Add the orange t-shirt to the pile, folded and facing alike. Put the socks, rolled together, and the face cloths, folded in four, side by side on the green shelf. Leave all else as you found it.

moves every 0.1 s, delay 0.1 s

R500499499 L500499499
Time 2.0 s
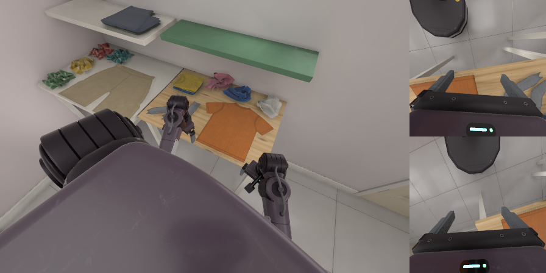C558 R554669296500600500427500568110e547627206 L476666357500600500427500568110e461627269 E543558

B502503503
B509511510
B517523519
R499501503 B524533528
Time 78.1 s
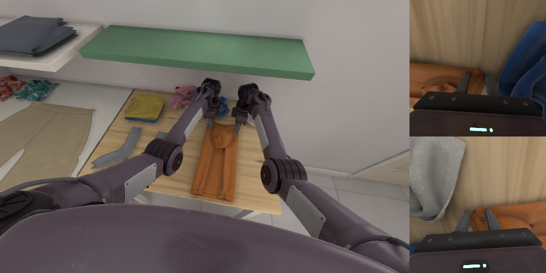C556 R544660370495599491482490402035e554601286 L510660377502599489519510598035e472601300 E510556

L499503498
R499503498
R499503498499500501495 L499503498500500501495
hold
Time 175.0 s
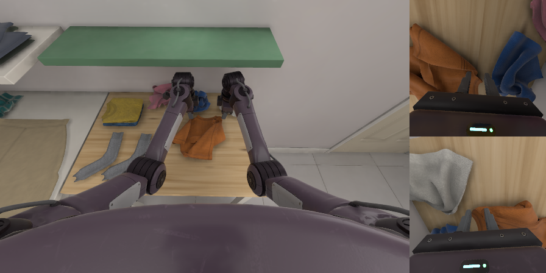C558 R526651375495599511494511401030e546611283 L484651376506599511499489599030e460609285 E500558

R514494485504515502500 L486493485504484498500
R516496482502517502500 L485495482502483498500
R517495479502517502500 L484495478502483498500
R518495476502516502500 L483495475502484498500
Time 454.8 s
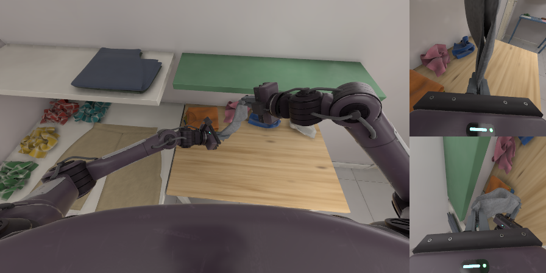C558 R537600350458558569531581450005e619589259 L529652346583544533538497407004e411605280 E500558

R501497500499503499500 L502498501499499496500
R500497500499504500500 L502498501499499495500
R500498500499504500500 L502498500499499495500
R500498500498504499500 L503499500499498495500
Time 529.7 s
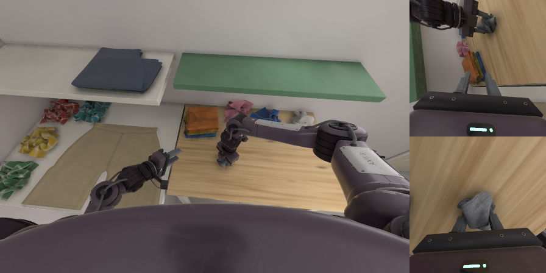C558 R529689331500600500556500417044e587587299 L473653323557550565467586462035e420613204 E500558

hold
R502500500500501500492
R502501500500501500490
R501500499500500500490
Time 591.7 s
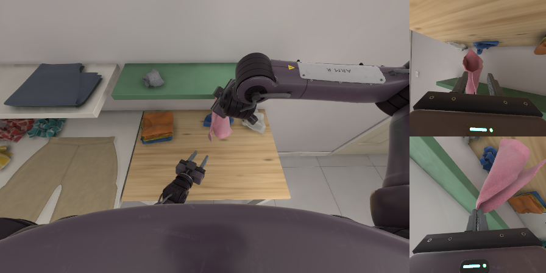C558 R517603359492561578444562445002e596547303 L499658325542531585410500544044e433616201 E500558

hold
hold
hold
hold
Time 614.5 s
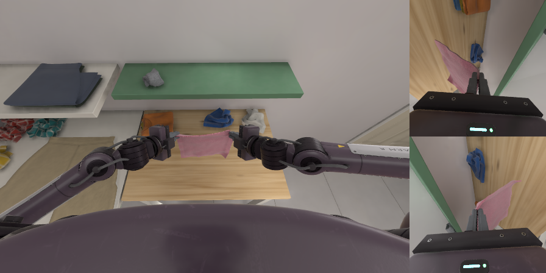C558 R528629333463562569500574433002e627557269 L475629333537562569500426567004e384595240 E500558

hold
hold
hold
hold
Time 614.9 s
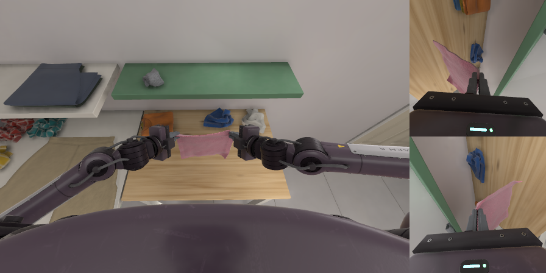C558 R528629333463562569500574433002e627557269 L475629333537562569500426567004e384595240 E500558

hold
hold
hold
hold
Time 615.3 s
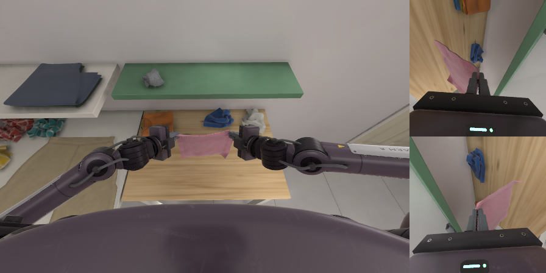C558 R528629333463562569500574433002e627557269 L475629333537562569500426567004e384595240 E500558

hold
hold
hold
hold
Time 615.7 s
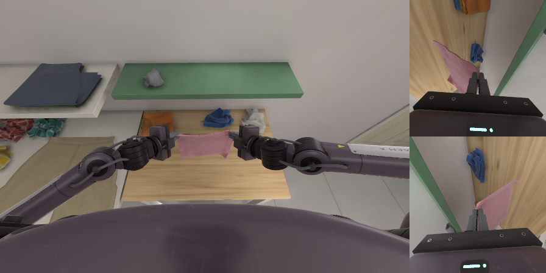C558 R528629333463562569500574433002e627557269 L475629333537562569500426567004e384595240 E500558

hold
hold
hold
R500505495499500499500 L499505495
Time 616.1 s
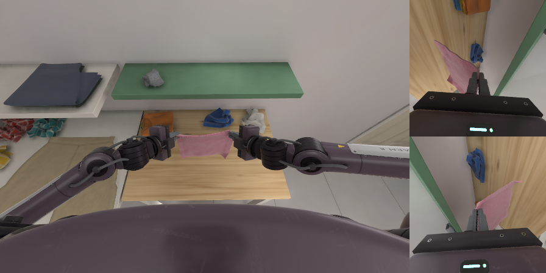C558 R528629333463562569500574433002e627557269 L475629333537562569500426567004e384595240 E500558

R501512492 L499512492499500500500
R501516491499500500500 L499515491
R501517492 L499517491499500500500
R501518494499500500500 L499519493499500500500
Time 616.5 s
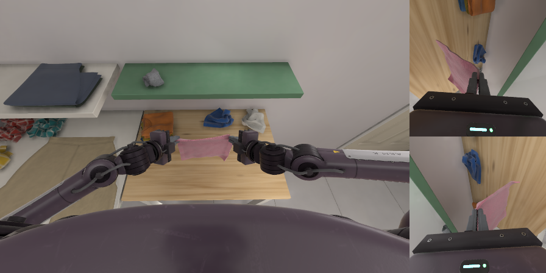C558 R528634330463563568500573432002e626559269 L475634330538563568500427568004e383594238 E500558

R501521495498500500500 L499521495498500500500
R501523498498500500500 L500522499498500500500
R500524502498499499500 L500524502498500500500
R500524508498500499500 L499524508498500500500
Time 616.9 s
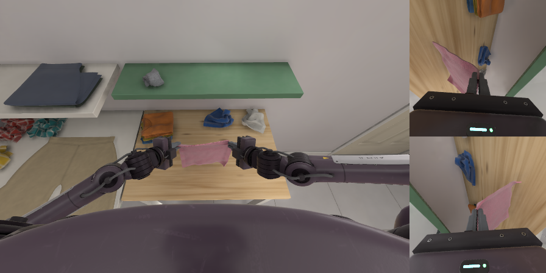C558 R528644329463565566500571430002e625563272 L475644330538565566500428570004e385596236 E500558

R500524513497500500500 L499524513498500500500
R500524515 L500524515497500500500
R501524516498500500500 L500523516497500500500
R501523518497500500500 L500522518498500500500
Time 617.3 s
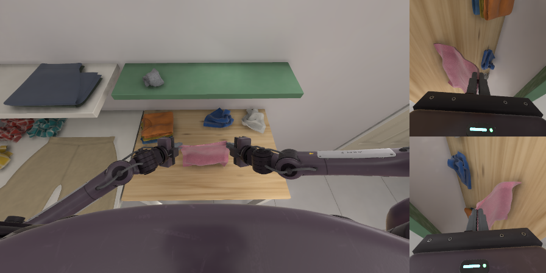C558 R528655335462567564500569428002e621567277 L475655336538567564500431573004e389602238 E500558

R500522519497500499500 L500522519498500500500
R500521520498500499500 L499521520498500500500
R500520521498500500500 L499520521498500500500
R500520521497500500500 L500520521497500500500
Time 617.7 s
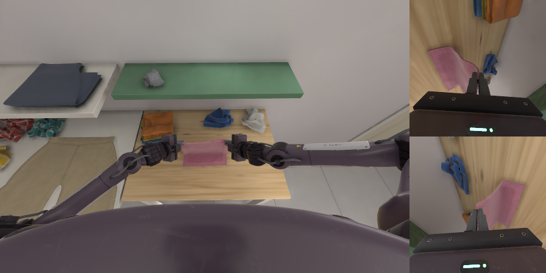C558 R528665345463570561501566425002e615571283 L474665345538569562500434575004e395608243 E500558

R501520520497500500500 L500520521
R501519520498500500500e484506514 L500519520498500500500
R500518519498500500500 L499518520498500500500
R500517519498500499500 L499517519498500500500
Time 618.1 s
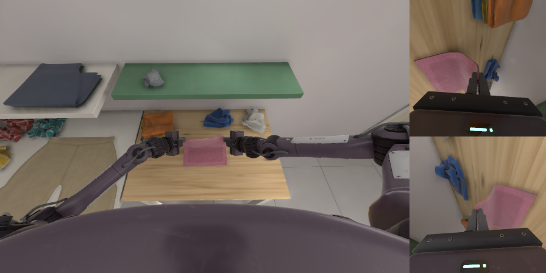C558 R528675354462572559500563423002e609574289 L475675354538571559500436577004e402613250 E500558

R500517518497500499500 L499516518498500500500
R501515518 L500514517498500500500
R501513517498500500500 L500514516498500500500
R501512515 L500512515498500500500
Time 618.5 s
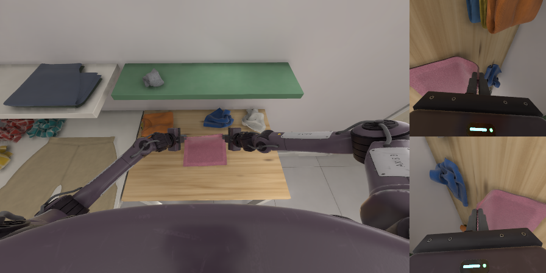C558 R529682363463574556501561421002e603578293 L475682363538573557500439579004e408615258 E500558

R500511513499501500500 L499510513
R500510511499501500500 L499509512499500500500
R500507509498500500500 L499508509
R500503505 L499504505
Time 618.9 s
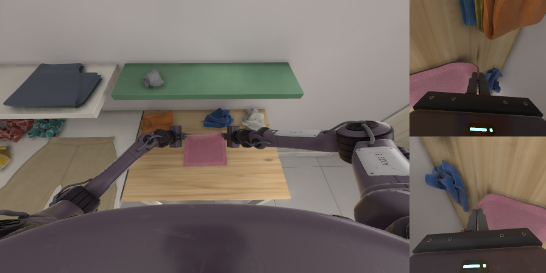C558 R528687369463575555500559419002e597582295 L475687369538574555500441581004e413615264 E500558

hold
hold
hold
hold
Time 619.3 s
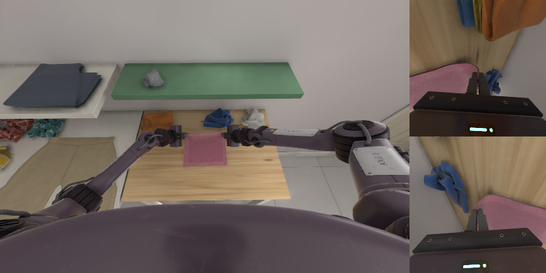C558 R528688370462575554500558419002e596582296 L474688370538574555500441581004e415615265 E500558

hold
R501495497501500499500 L500495497
R501491495 L500490494
R502488492501500500500 L499487491500499501500
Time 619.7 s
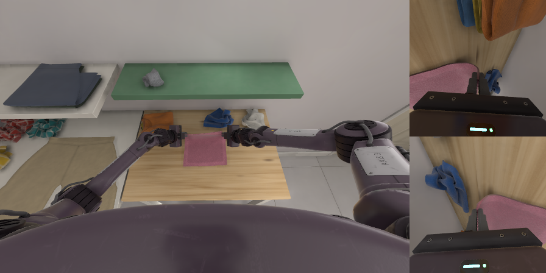C558 R529687369463575555501559419002e597582295 L475687369538574555500441581004e414615265 E500558

R502487490502500500500e508493498 L499487489501499501500
R502488489502500500500e508492498 L499488488
R503490488502500500500e508494497 L499489487502500500500
R503493485502500500500 L498492485502500500500
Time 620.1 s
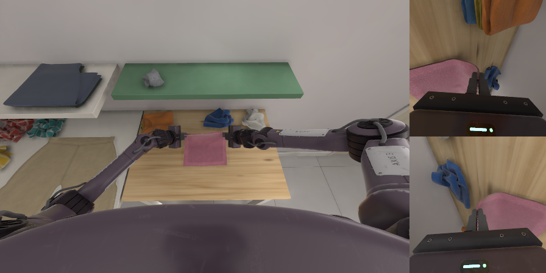C558 R529681366463573557500561421002e601578294 L474681365537574556500440580004e410615261 E500558

R503496483502500500500 L499495483502500500500
R503498481502500499500 L499497480502500500500
R504499479503501499500 L499498478503500500500
R504499478503501500500 L497499478503500501500
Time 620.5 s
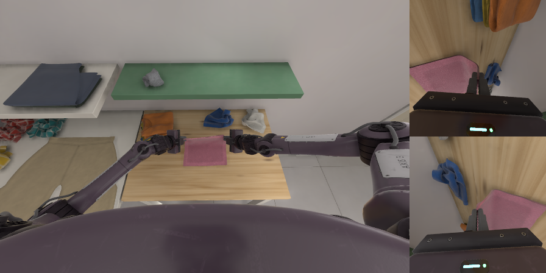C558 R530680358462572559501564423002e605577291 L474680357537572558500437578004e406614255 E500558

R504501478503500500500 L498500477503500501500
R504505479504500499500 L498503478503499500500
R503509479504501499500 L497507479504499500500
R503511481504501499500 L497511481504500500500
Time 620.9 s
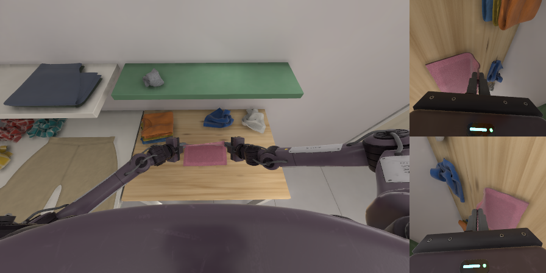C558 R530681349462568562500568426002e608579287 L474680348537569562500434575004e402613247 E500558

R504514483503500499500 L497513482504500501500
R504515485503500499500e498515492 L497514484504500501500
R504514487503501499500e498516491 L497514486
R504514488503501499500e496514494 L497514487503499500500
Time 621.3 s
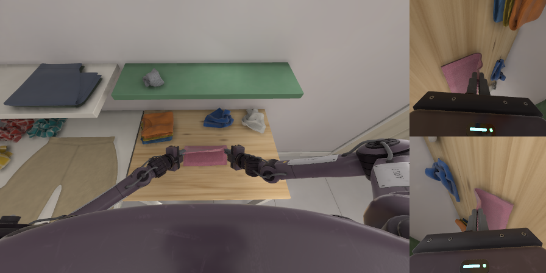C558 R531687342462565565501571429002e608584284 L474686341538566565500430571004e401613241 E500558

R503514490503501499500e494512497 L497514489
R503513491503501499500e493511498 L497513491502499501500
R504513493 L497513492502500501500
R503512494502501499500 L497512493502500501500
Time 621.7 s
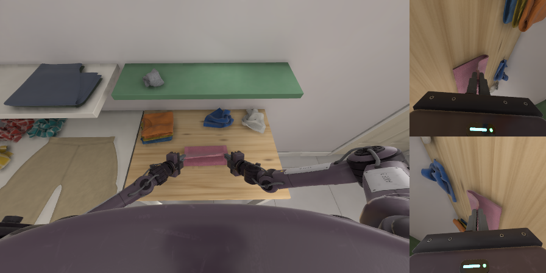C558 R531692338462563568500573432002e606590283 L474692336537564567500428569004e402614239 E500558

R503509495e497510494 L497510495502499501500
R504506497
L497502499
hold
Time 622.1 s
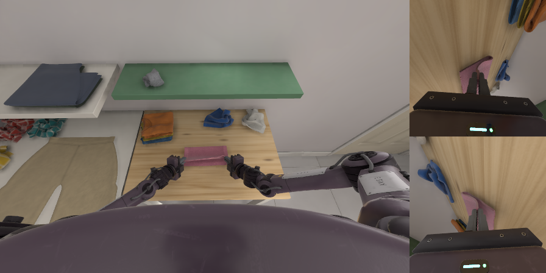C558 R531696336462562569500574433002e605593281 L474695335537563569500426567004e404615238 E500558

hold
R503503499 L497503498
R503506498 L497506497501500500500
R503507497 L497508496
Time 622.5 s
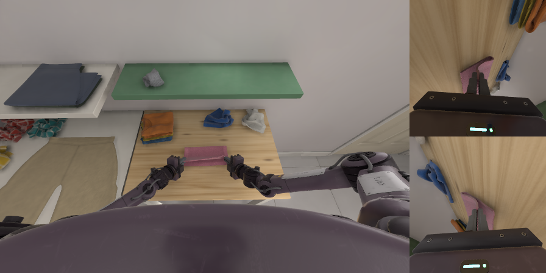C558 R531696336462562569500574433002e604594281 L474696335537563569500426567004e404615237 E500558

R503506496501501499514 L496507496501500500512
L496503496
R504499498500501499500 L497499497500499501500
hold
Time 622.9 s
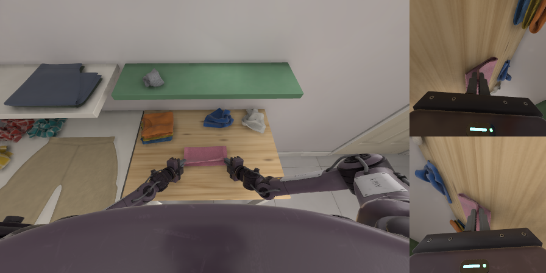C558 R532698335463562569501575433013e603595280 L473698333538562569500425567004e405615237 E500558

R499499498 L500499498500500500513
R499499495 L499499496
R501499492500500500506 L499499492500500500504
R502499489 L498499489
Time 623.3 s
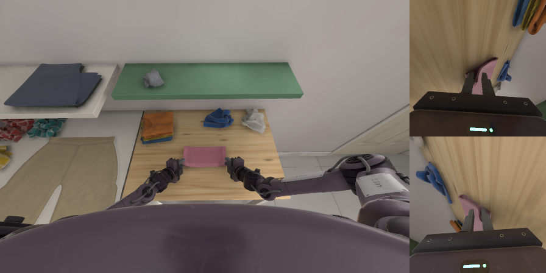C558 R532698334463562569500574433022e604595280 L473698332537562569500426567022e404615236 E500558

R503499487 L498499487
R504498485 L497497486
R505496484500500500508e508502488 L495496485
R505494485e510500487 L494495485
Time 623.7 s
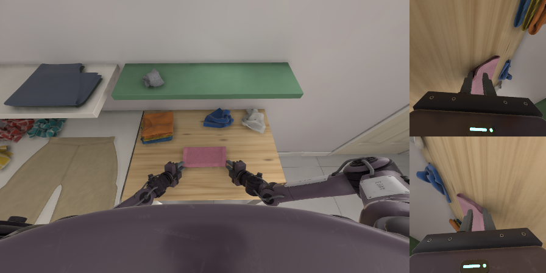C558 R533697328463562569500574433029e606595278 L472697327537562569500426567022e402613233 E500558

R506493486 L494493486500500500508
R506491488 L495492487
R506490489499500500500 L494491489499500500500
R505489490 L494489490
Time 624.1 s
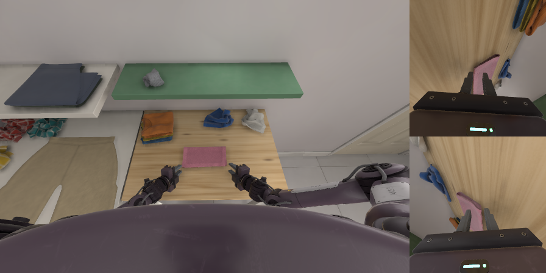C558 R536694323463563569500574433030e610594273 L469694321537563569500426567023e398610230 E500558

R506488491499500500500 L495487492499500500500
R506487493499500500500 L496487492499500500500
R505487494 L496487494499500500500
R504489495499500500500 L496489496499500500500
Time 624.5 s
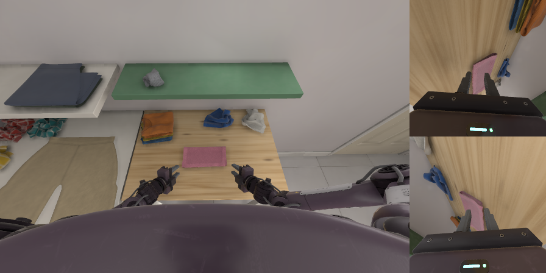C558 R539689320463564568500573432030e615589271 L467689318537564568500427569030e393605228 E500558

R503491497 L497490497
R502494499
L500498499
hold
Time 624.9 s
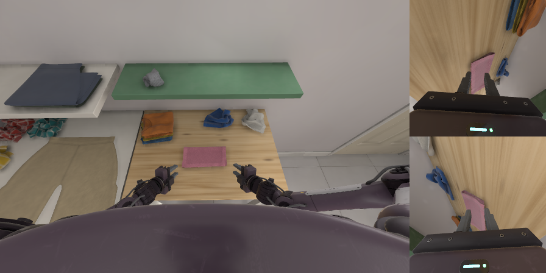C558 R540686319463564567500572431030e618586269 L466686317537564567500428569030e391602228 E500558

hold
L500499499
R500499499e501500502 Le497501502
Re504502501 L499499499e495504502
Re506505498 Le493507501
Re507506496 Le493508500
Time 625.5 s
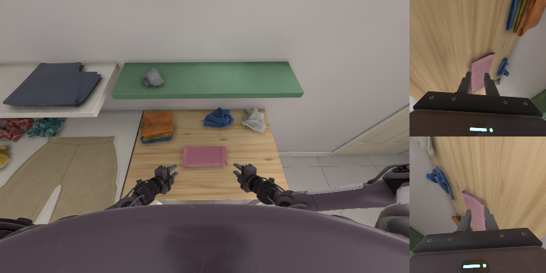C558 R540684319463564567500572431030e618585270 L466684317537564567500428569030e389601228 E500558

Re508506495 Le493509500
Re507506495 Le493509501
Re506506496 Le493508502
Re505505497 L500500499e495507501
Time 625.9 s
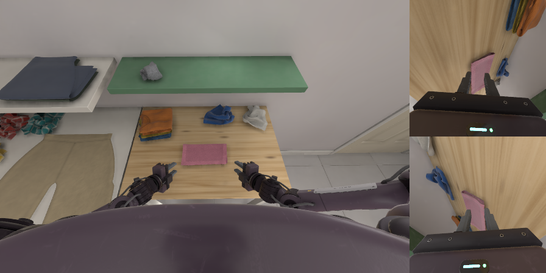C558 R540676319463564567500572431030e621580268 L466676317537564567500428569030e386597228 E500558

R499500499e503504497 Le497506501
hold
hold
hold
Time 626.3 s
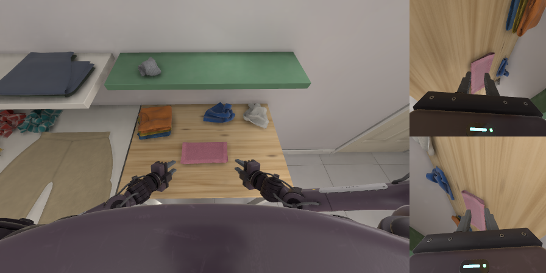C558 R540672319463564567501572431030e623578266 L466672317537564567500428569030e385595228 E500558

hold
R500500499500501500506 L500500499500500500514
R497498500499502501500 L499499499499499499500
R493497501498503502500 L497498499499498498500
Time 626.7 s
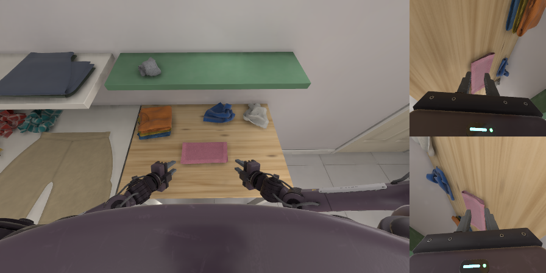C558 R540672319464565567500572431030e623578266 L466672317537564567500428569030e385595228 E500558

R491496502497504501500 L496497499499498498500
R490496502497505501500 L495497499499498497500
R489496503497505502500 L495497499500498497500
R488496503497505502500 L495497499500497497500
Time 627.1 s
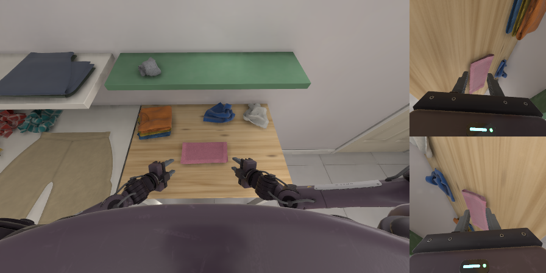C558 R536671320467567567493569428036e622579268 L464671317537564567495429571044e384593228 E500558

R487496503496506502500 L495496499499497497500
R487496503496507502500 L495496498498497497500
R486496503496507502500 L494496498499497496500
R486496503495507503500 L493496499499497496500
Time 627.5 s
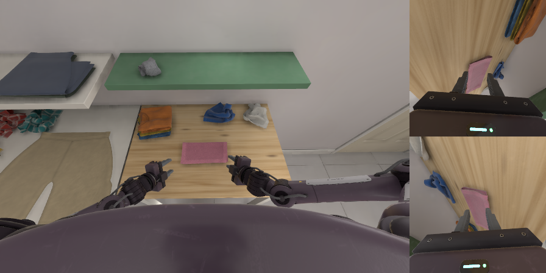C558 R530669322471570566484564425036e619582271 L462670317537564568488431571044e382591228 E500558

R485497504495507503500 L493496499499496496500
R484497505495508502500 L494495498498496496500
R484497505495508502500 L494495498498496496500
R483497504495508503500e488509510 L493495499499496496500
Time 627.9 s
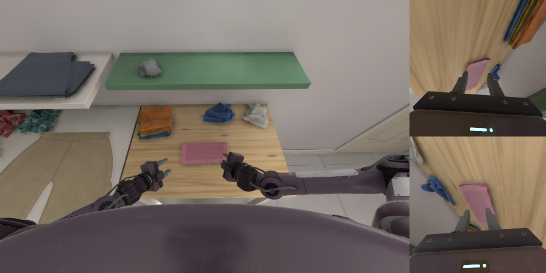C558 R523668324476573563473557423036e615585275 L459668317537563568480434572044e380588228 E500558

R483498504495509503500e487511509 L492495499499496495500
R483498505495509503500e486515505 L492495499498496495500
R482499505494509503500e485518502 L493495498498496496500
R482499505494509503500e483522499 L493495498499496496500
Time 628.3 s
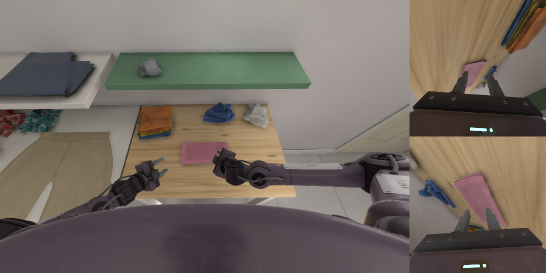C558 R515667327481577560460550423036e610590278 L456666316538562569471438572044e378584228 E500558

R482498505494509503500e481525496 L492494499499495495500
R482499505494509503500 L492495498498495495500
R482500506495512504500 L492495498498496495500
R481500506496515504500 L492495498498496495500
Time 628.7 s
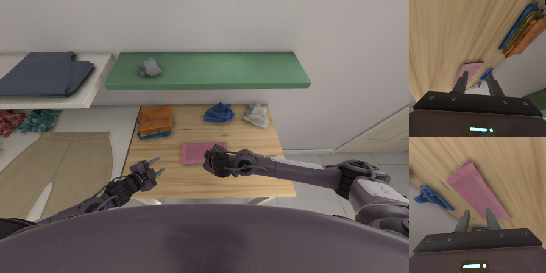C558 R507667330485582556446541426036e601601277 L452664316537561570461442571044e376579229 E500558

R480501506496516504500 L493495498499495495500
R479502507495517504500 L493494499499495496500
R479503507496517504500 L493494499498496496500
R478503507496517504500 L492494499498496495500
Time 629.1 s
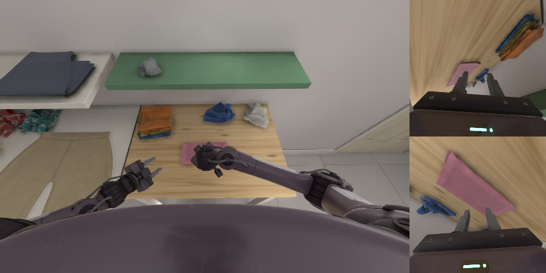C558 R498668333494585552427532440036e587612274 L448661316537560571452447570044e375574230 E500558

R479503508496517504500 L493495498498495495500
R479504507496517504500 L493494498499495495500
R480505506496516503500 L493494498499496496500
R482505506496516503500 L494495499498496496500
